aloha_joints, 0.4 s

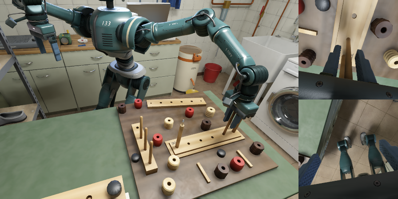R joints 115 10 -89 85 -66 97 -103, 416 21 268, 0 0 -100, 0 -100 0, 110. L joints 30 115 -70 65 -52 70 -90, 154 757 105, -1 0 -100, -59 -81 0, 28. Torso joints 378. Base. Camera 706 734 544, -66 -44 -61, -58 81 4
[0.525, 2.013, -1.221, 1.126, -0.915, 1.215, -1.562, 0.26, 2.005, 0.176, -1.560, 1.488, -1.150, 1.689, -1.802, 1.00, 0.378, 0.000, 0.000, 0.000]

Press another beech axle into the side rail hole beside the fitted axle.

[0.472, 2.090, -1.053, 1.113, -0.926, 1.364, -1.564, 0.26, 2.004, 0.175, -1.560, 1.486, -1.150, 1.689, -1.803, 1.00, 0.378, 0.000, 0.000, 0.000]
